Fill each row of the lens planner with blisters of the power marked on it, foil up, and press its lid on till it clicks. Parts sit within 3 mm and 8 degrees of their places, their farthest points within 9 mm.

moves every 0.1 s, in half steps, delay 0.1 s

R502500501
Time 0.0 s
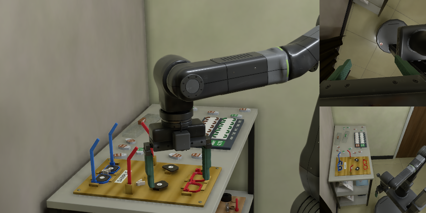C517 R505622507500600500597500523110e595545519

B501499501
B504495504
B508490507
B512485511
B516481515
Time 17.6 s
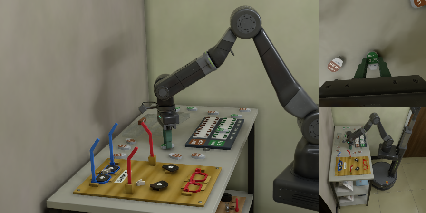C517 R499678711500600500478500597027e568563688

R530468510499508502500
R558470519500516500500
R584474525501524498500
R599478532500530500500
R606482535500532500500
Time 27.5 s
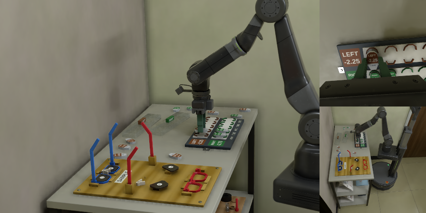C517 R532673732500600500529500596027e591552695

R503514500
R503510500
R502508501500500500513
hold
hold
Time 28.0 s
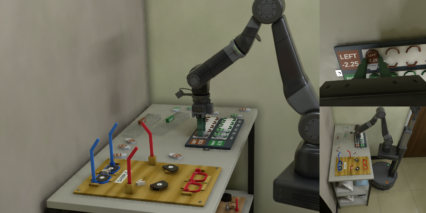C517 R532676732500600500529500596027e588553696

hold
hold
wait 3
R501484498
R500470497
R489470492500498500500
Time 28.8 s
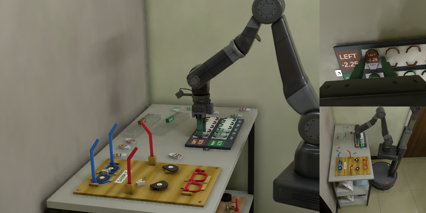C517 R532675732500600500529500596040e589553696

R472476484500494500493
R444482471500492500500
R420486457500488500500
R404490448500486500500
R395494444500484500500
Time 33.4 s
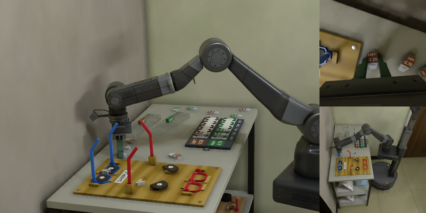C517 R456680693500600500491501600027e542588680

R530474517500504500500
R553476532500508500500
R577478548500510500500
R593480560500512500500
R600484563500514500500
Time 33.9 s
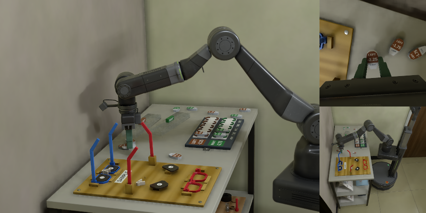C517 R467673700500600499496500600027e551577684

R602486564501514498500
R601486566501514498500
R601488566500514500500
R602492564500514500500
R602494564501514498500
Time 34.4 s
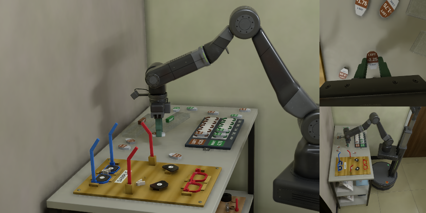C517 R494669717499600499509501600027e569563691

R602496564501514498500
R602498564501514498500
R600500563500514500500
R594502561500512500500
R585504554501512498500
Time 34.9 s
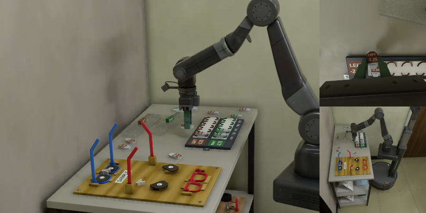C517 R522669735499600499522501597027e585555697

R561510538501508498500
R536514522501504498500
R516508509
R506502502500502500500
hold
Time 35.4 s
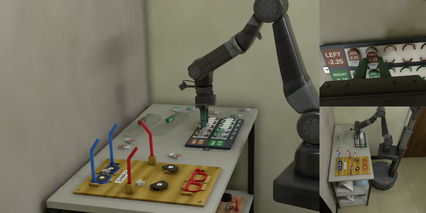C517 R536672744500600500528500596027e591553700

hold
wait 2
R500500497
hold
R500500497
hold
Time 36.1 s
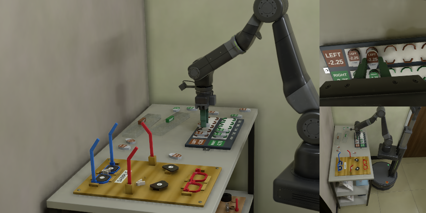C517 R535672744500600500529500596027e591553700

hold
R503508500
R504516498
R504518498
R502514497
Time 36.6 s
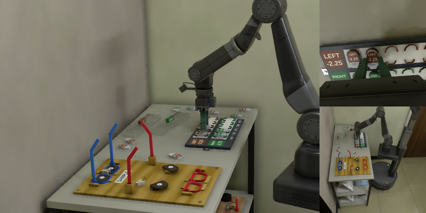C517 R536674744500600500529500596027e590553701

R501510498
R503508500500500500513
R503504500
hold
hold
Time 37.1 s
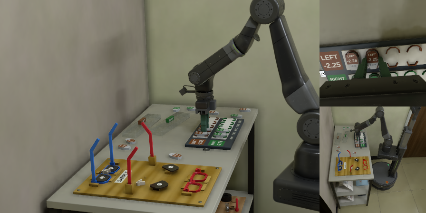C517 R536677744500600500529500596027e588554702

hold
hold
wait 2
R501484498
R500470497
R496468489500502500500
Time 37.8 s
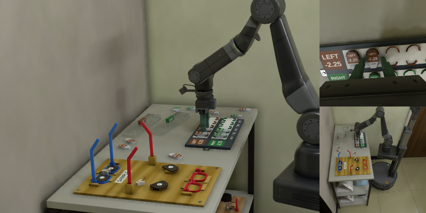C517 R536674743500600500529500596040e589554701

R488474473500504500500
R473480450500508500500
R461484426500514500500
R454490411500516500500
R449494404500516500500
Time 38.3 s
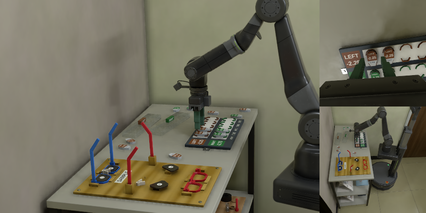C517 R528669731500600500537500593040e591552695

R449498402500518500500
R447502400499518502500
R449504402499518502500
R449508404499518502500
R451512408499516502500
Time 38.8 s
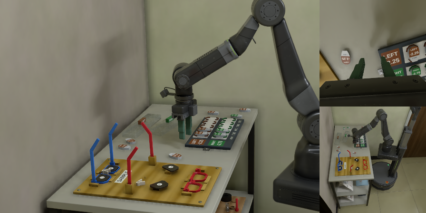C517 R514669704500600500552499585040e585554686

R456514419499514502500
R470518443500510500500
R484520465499506502500
R494512485
hold
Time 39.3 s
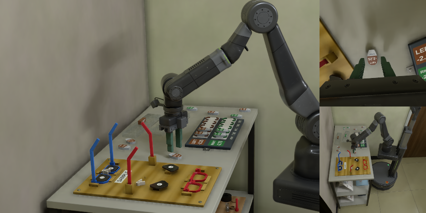C517 R505674687500600500560500580040e577558678

hold
hold
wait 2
R503498502
hold
hold
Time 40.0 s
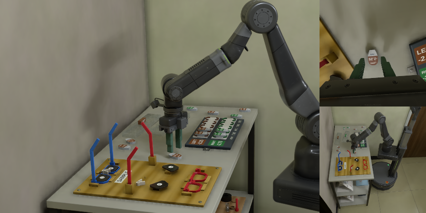C517 R505674687500600500560500580040e577558678

hold
R502510501
R503520502
R503524502
R503522500
R503516500500502500500
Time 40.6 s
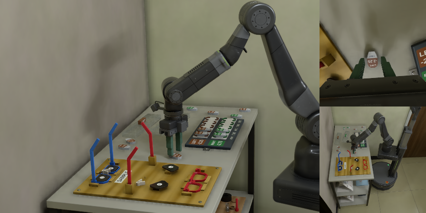C517 R505678688500600500560500580040e575559678

R503510500
R502504501500500500500
hold
hold
R503498500500500500484
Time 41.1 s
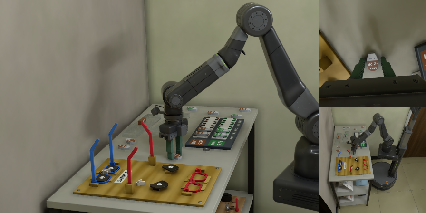C517 R505681688500600500561500580040e573560678

hold
hold
hold
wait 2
R502484501500500500496
R503470502500502500500
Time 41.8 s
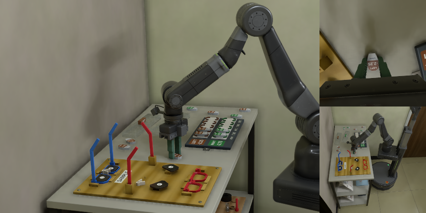C517 R505681687500600500561500580027e573560678

R509468512500512500500
R515474524500526500500
R524478545500550500500
R534482565500574500500
R540482580500590500500
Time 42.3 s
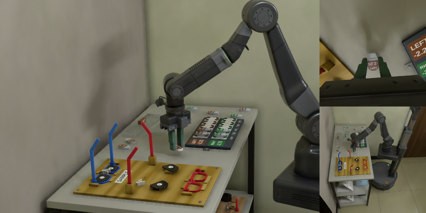C517 R507674693500600500576500565027e578557680

R544484585500598500500
R545486586500600500500
R545488586501600498500
R545490586503602500500
R545492586503602500500
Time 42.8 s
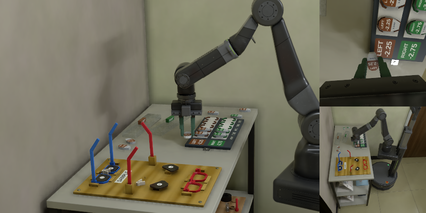C517 R519670716500600499598500479027e586554689

R545494586500600500500
R544496585500600500500
R544498585501602498500
R544500585501600498500
R542504581503594500500
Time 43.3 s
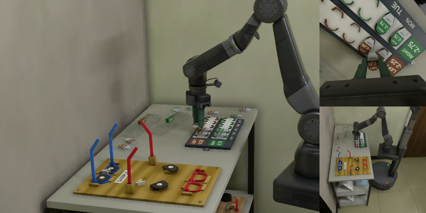C517 R530669739500600499538499408027e590553698

R536506572503584500500
R527510550501560498500
R516514529500536500500
R508510513502518501500
hold
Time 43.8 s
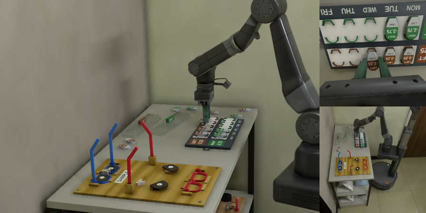C517 R539671756500600499473499404027e590554706

hold
hold
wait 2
R501498496
hold
hold
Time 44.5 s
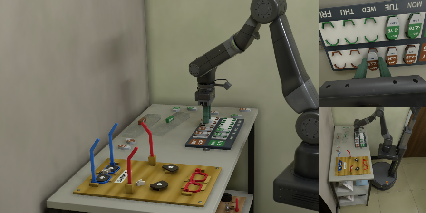C517 R539672756500600500471500404027e590554706

hold
R501508498
R502516497
R502518497
R501514498
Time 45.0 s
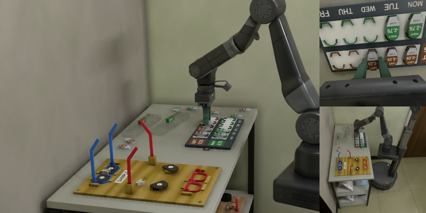C517 R539674756500600500471500404027e589555707

R501510498
R501508498500500500513
hold
hold
hold
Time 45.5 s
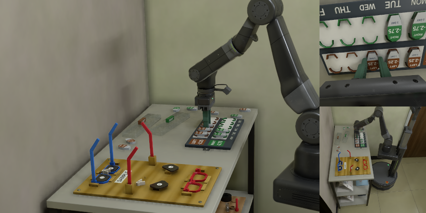C517 R539677756500600500471500404027e587556708

hold
hold
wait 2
R503484500
R502470501
R500468513
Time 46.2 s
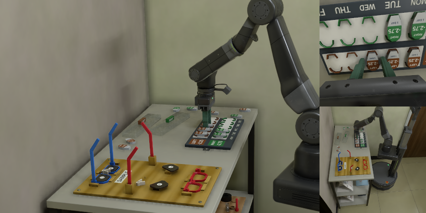C517 R539676756500600500471500404040e588555707

R496474532500502500500
R491480566500504500500
R486486595500506500500
R482492614500506500500
R480494623500508500500
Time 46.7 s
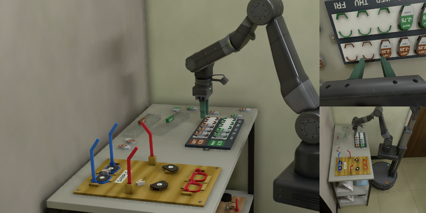C517 R537669769500600500468500405040e587557713

R481498626500508500500
R482500624502508501500
R482504624502506501500
R482508624503506500500
R482512617503508500500
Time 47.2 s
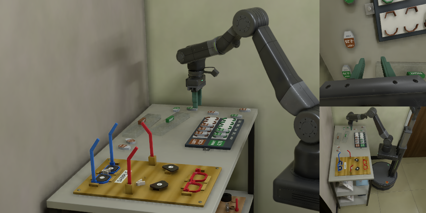C517 R531669804500600499462499408040e578572734

R483514602502506501500
R488516573502504501500
R493520542
R497510518
R499502504
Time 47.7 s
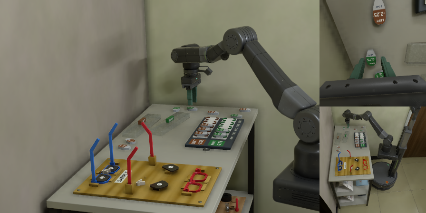C517 R528674828500600500458500409040e572590750

hold
R501498496500502500500
hold
R500498497500500500500
hold
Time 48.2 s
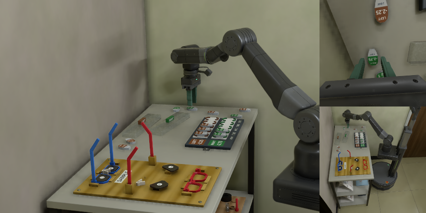C517 R527674829500600500457500410040e571591751

R501500498
R501508498
R501518498500498500500
R500522497
R501522496
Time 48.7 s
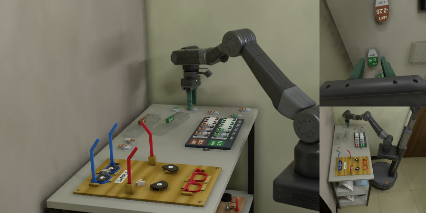C517 R527677829500600500458500409040e571592752

R501514496
R501508498
hold
hold
R500496497500500500484
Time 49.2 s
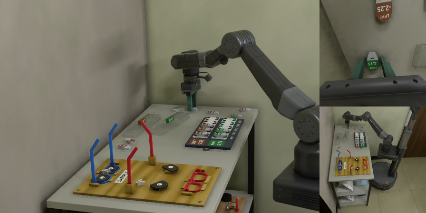C517 R527681829500600500458500409040e570593752

R500498497
hold
hold
hold
hold
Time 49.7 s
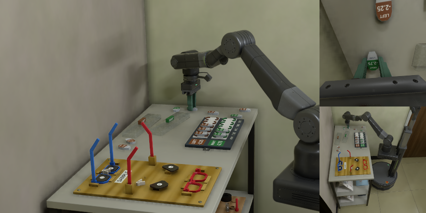C517 R527681829500600499458500409027e570593752

R502498497502500501496
hold
hold
hold
R501484498
R501470496
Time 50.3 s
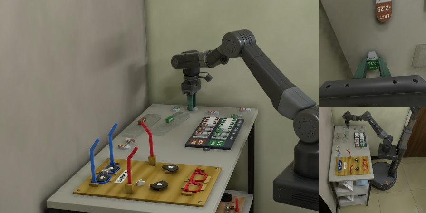C517 R527681829500600500458500409027e571593752

R506464485500498500500
R515470466
R531474438500496500500
R543476412500494500500
R552478394500494500500
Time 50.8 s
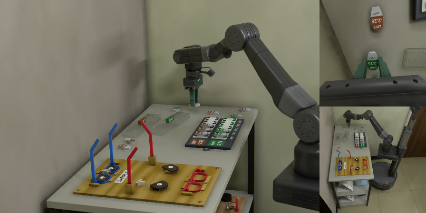C517 R531673822500600500460500408027e574583746

R557482385498494499500
R558484383498494499500
R558488383498494499500
R559492382498492499500
R559496384500492500500
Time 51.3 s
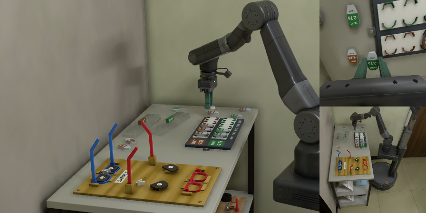C517 R546669792500600500465500406027e588562725

R555500391500494500500
R548504403498496499500
R534512431498496499500
R521516458
R510512480
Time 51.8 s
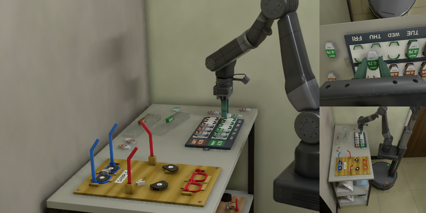C517 R559670765500600500470500404027e600551708

hold
hold
hold
R500508500
R500518500
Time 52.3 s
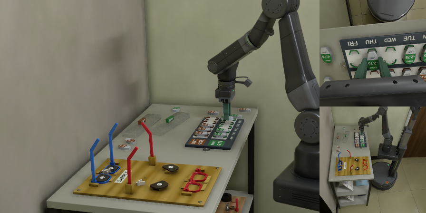C517 R560672763500600500471500404027e600551707

R500520500500498500500
R501516498
R501510498
R501506498500500500513
R501504498
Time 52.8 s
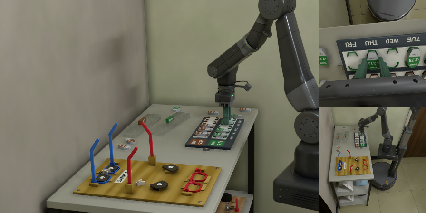C517 R560676763500600500472500404027e598552709

hold
hold
hold
hold
R501484498
R502470501
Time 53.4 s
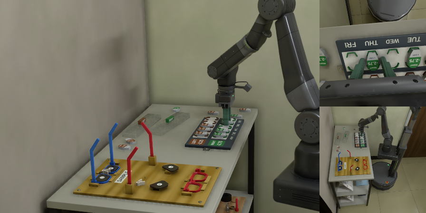C517 R560676763501600499472500404040e597553709

R506468515502502501500
R516476535
R530486567500504500500
R542494594500506500500
R547502608500506500500
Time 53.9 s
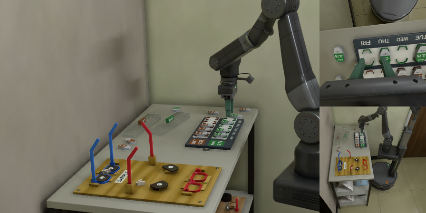C517 R564670774500600500469500405040e601552711

R545508604500506500500
R535518576501504498500
R522522547501502498500
R510512520
hold
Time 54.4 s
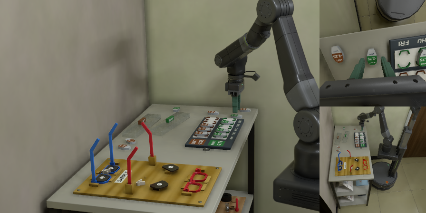C517 R574674795500600499465499406040e599558726

R501498496
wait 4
R500498497
hold
hold
hold
R501510496
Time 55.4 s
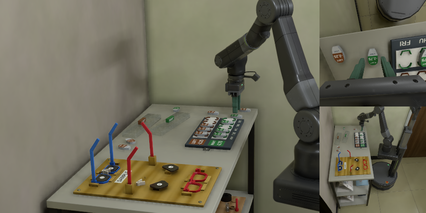C517 R574674795500600500465500406040e599558727

R501520496
R501524498
R500522500
R501516498
R501510498
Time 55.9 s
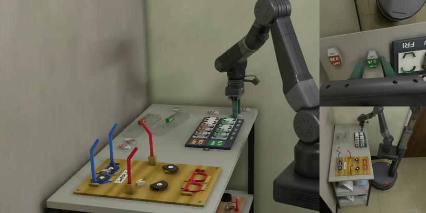C517 R574679795500600500465500406040e598560729

hold
hold
R501498496500500500484
hold
hold
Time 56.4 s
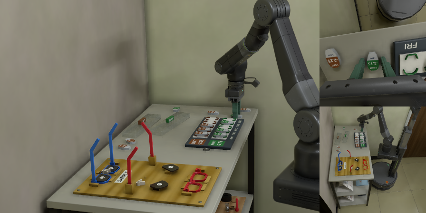C517 R574681795500600500465500406040e597560730

hold
hold
hold
R501478498502500501496
R501458496
R493458482500500500500
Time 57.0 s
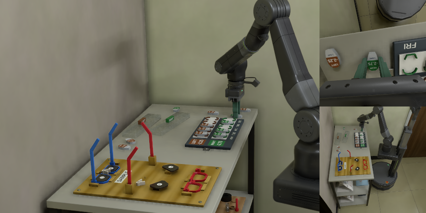C517 R574679795500600500465500406027e598560729

R482470464498498499500
R466476432500494500500
R455482406500492500500
R463492420500492500500
R478504449
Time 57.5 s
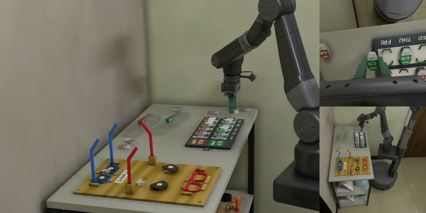C517 R567671781500600500469500405027e599554717

R491506478
R498502493
hold
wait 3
R500500500
hold
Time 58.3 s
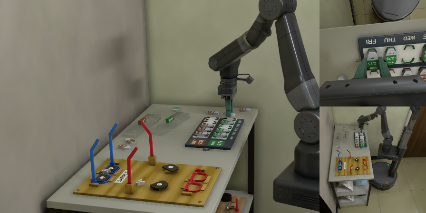C517 R564672775500600500471500404027e599553714

hold
hold
R502508497
R502516497
R501518498
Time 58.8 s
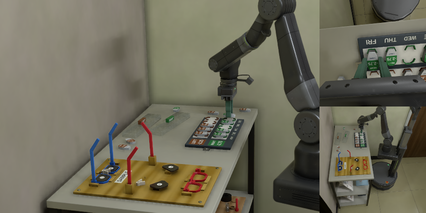C517 R564673775500600500471500404027e599554714

R501514498
R501510498
R501506498500498500513
hold
R501500498
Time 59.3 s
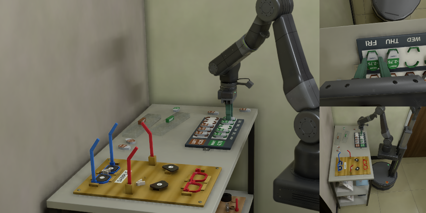C517 R564677775501600500471500404027e597555716

hold
hold
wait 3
R501484498
R502470501
R508468509
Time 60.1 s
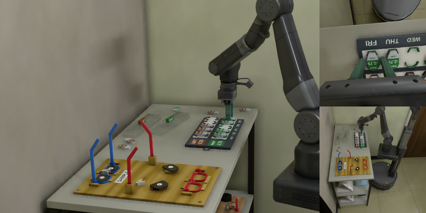C517 R564675775501600500471500404040e597554716

R514474521
R525480544
R536486565
R543492580
R546498585
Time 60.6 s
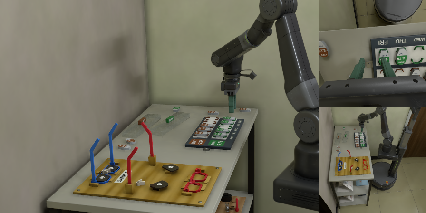C517 R569669784500600499472500404040e600554718

R550502587
R548506586
R544510581
R539512572503502500500
R530518550
